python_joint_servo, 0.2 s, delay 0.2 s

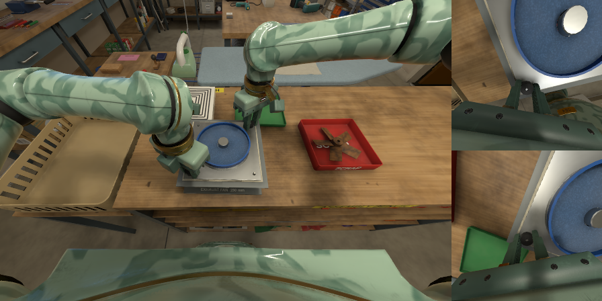R joints 115 22 -110 97 130 -89 62, 489 -78 96, -1 0 -100, -58 82 0, 23. L joints 96 31 -86 134 127 -116 -69, 327 91 96, 0 0 -100, -51 -86 0, 23. Torso joints 283. Base. Camera 158 -1 445, 55 0 -84, 0 -100 0
right.servo_j([2.014, 0.380, -1.919, 1.692, 2.270, -1.561, 1.080])
right.gripper.move(0.023)
left.servo_j([1.670, 0.544, -1.494, 2.341, 2.224, -2.016, -1.208])
left.gripper.move(0.023)
torso.move(0.283)
base.move(0.000, 0.000, 0.000)

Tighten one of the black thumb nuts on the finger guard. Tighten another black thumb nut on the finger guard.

right.servo_j([2.006, 0.380, -1.911, 1.688, 2.267, -1.569, 1.066])
right.gripper.move(0.000)
left.servo_j([1.682, 0.547, -1.508, 2.340, 2.218, -1.997, -1.204])
left.gripper.move(0.000)
